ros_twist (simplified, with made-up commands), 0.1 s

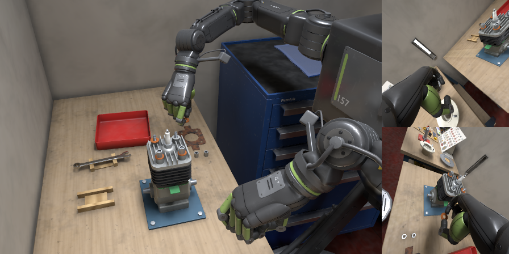R 384 -310 163, 0 -1 -100, 65 76 0, 7, tips 18 31 106, 18 62 108, 6 44 64, -10 43 57, -21 41 52. L 434 135 233, 0 0 -100, -92 39 0, 18, tips 17 -23 106, 17 -70 108, 6 -44 74, -10 -40 66, -21 -39 60. Base. Camera 666 440 706, -31 -76 -57, -93 38 0

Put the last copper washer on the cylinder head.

right_twist: {linear: {x: 0.038, y: 0.018, z: 0.098}, angular: {x: -0.02, y: 0.02, z: -1.50}}
right_gripper: {position: 0.000}
right_thumb: {thumb_x: 0.000, thumb_y: 0.000, thumb_z: 0.000}
right_index: {index_x: 0.000, index_y: 0.000, index_z: 0.000}
right_middle: {middle_x: 0.000, middle_y: 0.000, middle_z: 0.000}
right_ring: {ring_x: 0.000, ring_y: 0.000, ring_z: 0.000}
right_little: {little_x: 0.000, little_y: 0.000, little_z: 0.000}
left_twist: {linear: {x: 0.000, y: 0.000, z: 0.000}, angular: {x: 0.00, y: 0.00, z: 0.00}}
left_gripper: {position: 0.018}
left_thumb: {thumb_x: 0.000, thumb_y: 0.000, thumb_z: 0.000}
left_index: {index_x: 0.000, index_y: 0.000, index_z: 0.000}
left_middle: {middle_x: 0.000, middle_y: 0.000, middle_z: 0.000}
left_ring: {ring_x: 0.000, ring_y: 0.000, ring_z: 0.000}
left_little: {little_x: 0.000, little_y: 0.000, little_z: 0.000}
cmd_vel: {linear: {x: 0.000, y: 0.000}, angular: {z: 0.00}}
